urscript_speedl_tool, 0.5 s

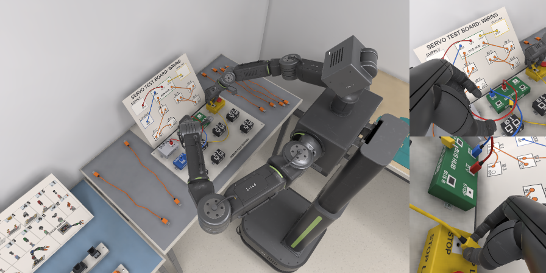R 14 1224 1021, -6 99 13, -91 0 -41, 3, tips 12 26 105, 13 47 105, 6 36 60, -8 33 54, -18 33 49. L -54 974 688, 33 90 27, 63 0 -78, 22, tips 12 -15 104, 13 -63 106, 6 -37 62, -9 -34 55, -18 -33 50. Base. Camera 2067, -1 84 55, 100 2 0

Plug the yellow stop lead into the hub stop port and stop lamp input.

speedl(in_tool([0.000, 0.000, 0.000, 0.00, 0.00, 0.00]), a=5) # right
rq_move(254) # right
set_thumb([0.001, 0.006, -0.003]) # right
set_index([0.002, -0.004, -0.003]) # right
set_middle([0.000, 0.000, -0.008]) # right
set_ring([0.000, 0.000, -0.006]) # right
set_little([0.000, 0.000, -0.006]) # right
speedl(in_tool([0.000, 0.000, 0.000, 0.00, 0.00, 0.00]), a=5) # left
rq_move(185) # left
set_thumb([0.000, 0.000, 0.000]) # left
set_index([0.000, 0.000, 0.000]) # left
set_middle([0.000, 0.000, 0.000]) # left
set_ring([0.000, 0.000, 0.000]) # left
set_little([0.000, 0.000, 0.000]) # left
set_base([0.000, 0.000, 0.000])
